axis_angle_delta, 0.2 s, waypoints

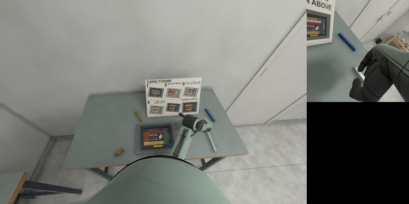R 534 -236 75, 0 -12 -99, 59 -80 10, 11, tips 22 35 129, 23 78 131, 8 52 90, -13 48 80. Base. Head 10 50. Camera 106 13 826, 63 11 -77, 17 -99 0

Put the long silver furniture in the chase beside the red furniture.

position: -0.5 -2.7 -0.2; rotation: -0.01 0.70 -0.71 9.7; gripper: 1.1; thumb: 0.0 0.0 0.0; index: 0.0 0.0 0.0; middle: 0.0 0.0 0.0; ring: 0.0 0.0 0.0
base: 0.0 0.0 0.0
